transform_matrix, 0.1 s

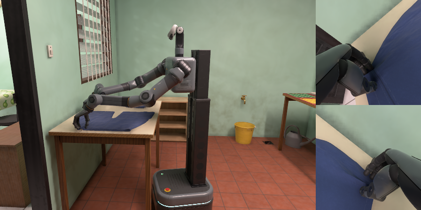R 761 -321 18, 0 0 -100, 98 -21 0, 27, tips 16 24 124, 25 67 125, 6 67 124, -14 65 121. L 743 108 19, 0 0 -100, -97 22 0, 28, tips 16 -24 124, 26 -70 125, 6 -67 125, -14 -65 121. Base. Camera 461 1630 520, -15 -96 -23, -99 15 0
right matrix: 0.212 0.977 0.004 0.761 0.977 -0.212 0.004 -0.321 0.005 0.003 -1.000 0.018; gripper: 0.027; thumb: 0.016 0.024 0.124; index: 0.025 0.067 0.125; middle: 0.006 0.067 0.124; ring: -0.014 0.065 0.121
left matrix: -0.225 -0.974 0.004 0.743 -0.974 0.225 -0.002 0.108 0.001 -0.005 -1.000 0.019; gripper: 0.028; thumb: 0.016 -0.024 0.124; index: 0.026 -0.070 0.125; middle: 0.006 -0.067 0.125; ring: -0.014 -0.065 0.121
base: 0.000 0.000 0.000

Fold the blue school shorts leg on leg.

right matrix: 0.212 0.977 0.003 0.758 0.977 -0.212 0.003 -0.322 0.004 0.002 -1.000 0.011; gripper: 0.018; thumb: 0.017 0.029 0.124; index: 0.025 0.062 0.125; middle: 0.006 0.063 0.125; ring: -0.014 0.059 0.121
left matrix: -0.223 -0.975 -0.009 0.740 -0.975 0.223 0.002 0.110 0.000 0.009 -1.000 0.012; gripper: 0.019; thumb: 0.017 -0.029 0.124; index: 0.025 -0.063 0.124; middle: 0.006 -0.062 0.125; ring: -0.014 -0.060 0.121
